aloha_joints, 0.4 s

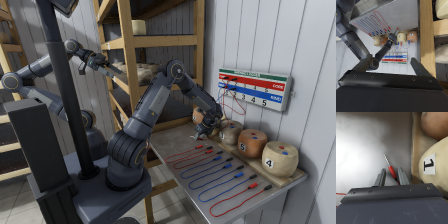R joints -17 49 -44 90 52 59 57, 538 -193 899, 12 49 -86, 97 -24 0, 34. L joints -31 -39 8 114 4 64 -17, 230 104 1292, 52 -63 -58, 77 64 0, 110. Torso joints 519. Base. Camera -213 -681 1404, 67 65 -36, 68 -73 -5
[-0.541, -0.678, 0.147, 1.982, 0.070, 1.119, -0.300, 1.00, -0.303, 0.852, -0.770, 1.563, 0.909, 1.022, 0.998, 0.31, 0.519, 0.000, 0.000, 0.000]

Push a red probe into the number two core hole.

[-0.541, -0.678, 0.147, 1.981, 0.070, 1.119, -0.300, 1.00, -0.295, 0.860, -0.763, 1.564, 0.915, 1.015, 0.989, 0.00, 0.519, 0.000, 0.000, 0.000]
